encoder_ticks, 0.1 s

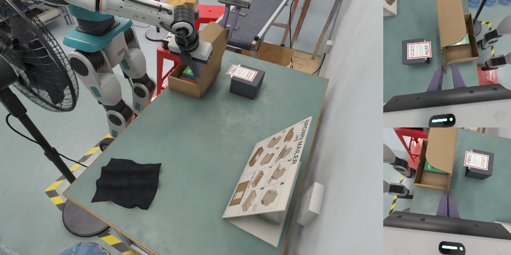R joints 92 39 -113 74 123 -57 -65, 550 -171 879, 1 43 -90, 100 -5 -2, 2. L joints 57 24 -45 67 73 -92 -63, 562 128 884, -3 -42 -91, -100 5 2, 25. Torso joints 390. Base. Camera 813 -830 1390, -26 60 -75, 92 40 0
3095,2490,762,2893,3442,1398,1313,2,2693,2321,1541,2814,2876,998,1331,25,390,0,0,2048

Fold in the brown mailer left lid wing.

3096,2490,761,2894,3441,1398,1314,0,2689,2316,1539,2814,2872,1005,1334,25,390,0,0,2048
